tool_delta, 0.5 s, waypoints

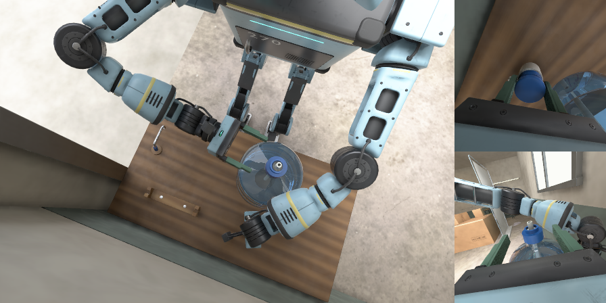R 76 697 166, 88 -1 -47, -47 -1 -88, 88. L 79 977 -43, 1 100 -1, -3 1 100, 53. Base. Camera 1053, 0 97 24, 100 0 0

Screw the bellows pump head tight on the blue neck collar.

R475468515443484502500 L499500349500500433496
